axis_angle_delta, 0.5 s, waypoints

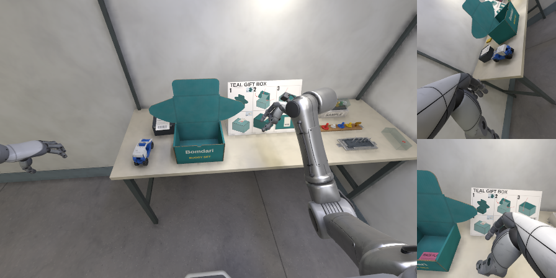R 659 -280 1065, 3 50 -87, 96 -25 -11, 32, tips 13 18 134, 16 84 135, 7 47 80, -11 43 71. L 582 596 985, 21 21 -95, -74 67 -2, 89, tips 10 1 134, 25 -103 135, 6 -103 135, -11 -104 131. Base. Head -5 46. Camera 135 -5 1539, 69 -6 -72, -8 -100 0

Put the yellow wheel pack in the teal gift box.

right position: 0.0 0.0 0.0; thumb: 0.0 0.0 0.0; index: 0.0 0.0 0.0; middle: 0.0 0.0 0.0; ring: 0.0 0.0 0.0
left position: 0.0 0.0 0.0; gripper: 7.4; thumb: -0.1 0.9 -0.1; index: -0.8 -0.8 -0.1; middle: 0.0 5.7 -5.1; ring: 0.1 6.2 -5.8
base: 0.0 0.0 0.0
head: -0.1 -0.1
